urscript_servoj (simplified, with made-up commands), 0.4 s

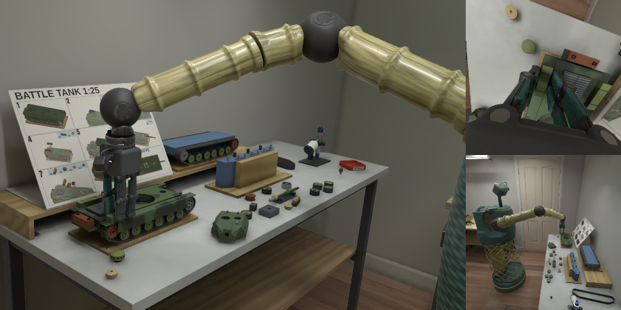R joints 111 8 53 74 -58 -66 -34, 861 72 95, 1 0 -100, 100 -6 1, 26. Torso joints 626. Camera 119 772 512, 52 -81 -26, -83 -55 7
servoj([1.9450, 0.1328, 0.9222, 1.2936, -1.0108, -1.1534, -0.5900])
rq_move(195)
set_torso([0.626])

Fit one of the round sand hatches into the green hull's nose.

servoj([1.9898, 0.1169, 0.9334, 1.3294, -0.9861, -1.1650, -0.5622])
rq_move(184)
